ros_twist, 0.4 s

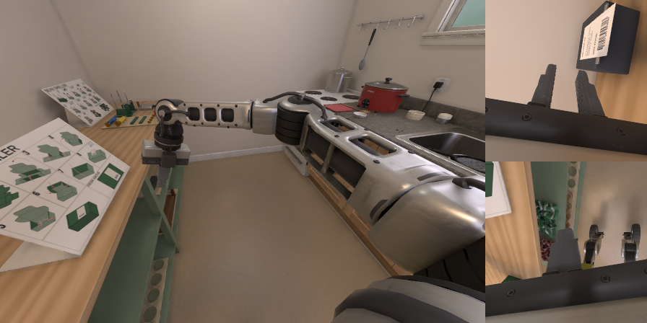R 536 -3 160, -1 38 -93, 2 -93 -38, 0. L 428 763 137, 67 73 -14, -9 -11 -99, 28. Base. Head -29 35. Camera 117 -42 484, 71 -39 -58, -48 -88 0

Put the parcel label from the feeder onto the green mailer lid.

right_twist: {linear: {x: -0.001, y: 0.003, z: 0.000}, angular: {x: 0.00, y: 0.00, z: 0.00}}
right_gripper: {position: 0.000}
left_twist: {linear: {x: -0.003, y: 0.001, z: 0.001}, angular: {x: 0.00, y: 0.00, z: 0.02}}
left_gripper: {position: 0.028}
cmd_vel: {linear: {x: 0.001, y: 0.000}, angular: {z: -0.053}}
head: {pan: 0.00, tilt: 0.00}
